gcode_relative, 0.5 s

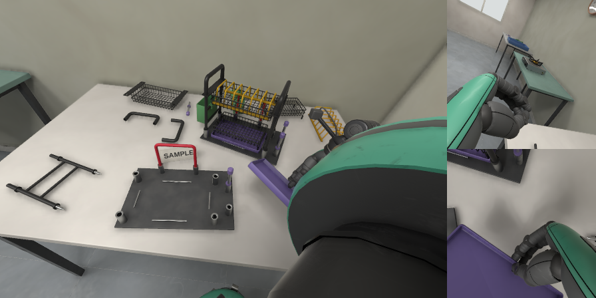R 206 -436 111, 8 76 -65, 24 -65 -72, 0, tips 16 39 124, 24 53 125, 7 52 125, -10 40 61, -20 38 55. L 505 298 306, 82 -43 -37, -52 -83 -19, 0, tips 16 -45 121, 24 -54 125, 6 -52 124, -9 -40 58, -21 -37 54. Base. Head -40 40. Camera 112 -55 555, 51 -49 -70, -64 -77 7

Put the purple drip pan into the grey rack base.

T1 G91 G1 X6.8 Y51.9 Z5.6 A-0.8 B-2.7 C20.4 S0.0
